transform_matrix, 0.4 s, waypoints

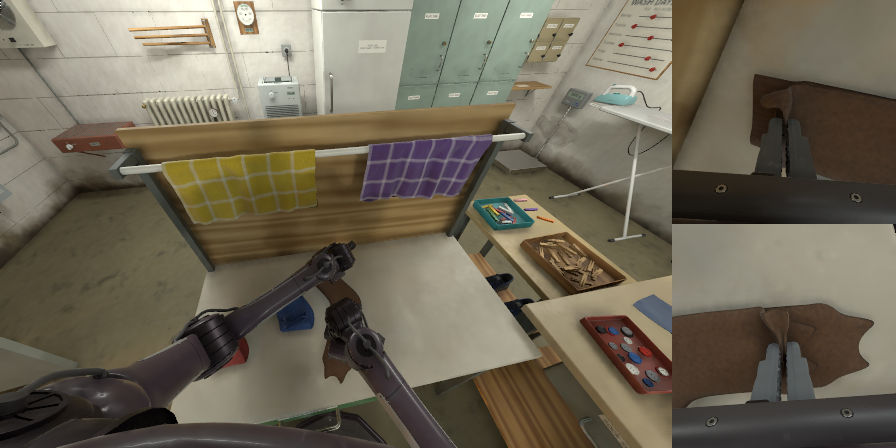R 343 27 821, 0 0 -100, -99 11 0, 5. L 583 137 829, 31 39 -87, -54 -68 -50, 3. Base. Head 9 45. Camera 136 13 1525, 70 11 -71, 15 -99 0
right matrix: -0.106 -0.994 -0.002 0.343 -0.994 0.106 0.001 0.027 -0.001 0.002 -1.000 0.821; gripper: 0.005
left matrix: 0.783 -0.538 0.313 0.583 -0.622 -0.678 0.391 0.137 0.002 -0.501 -0.865 0.829; gripper: 0.003
base: 0.000 0.000 0.000
head: 0.149 0.779

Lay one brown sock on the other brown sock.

right matrix: -0.106 -0.994 0.006 0.337 -0.994 0.106 0.002 0.029 -0.003 -0.005 -1.000 0.821; gripper: 0.045
left matrix: 0.783 -0.538 0.314 0.584 -0.622 -0.678 0.392 0.140 0.002 -0.502 -0.865 0.830; gripper: 0.040
